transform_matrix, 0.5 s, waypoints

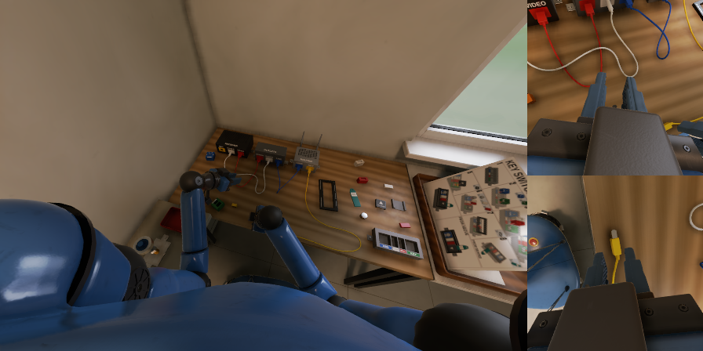R 383 87 64, 28 28 -92, 96 -6 28, 26. L 521 199 158, 61 -43 -67, -57 -82 0, 25. Base. Camera 103 11 789, 58 9 -81, 15 -99 0
right matrix: -0.019 0.958 0.285 0.383 0.957 -0.064 0.282 0.087 0.288 0.278 -0.916 0.064; gripper: 0.026
left matrix: 0.550 -0.571 0.609 0.521 -0.381 -0.821 -0.425 0.199 0.743 0.002 -0.669 0.158; gripper: 0.025
base: 0.000 0.000 0.000

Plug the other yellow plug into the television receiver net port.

right matrix: 0.072 0.996 0.049 0.399 0.996 -0.074 0.042 0.110 0.046 0.046 -0.998 0.051
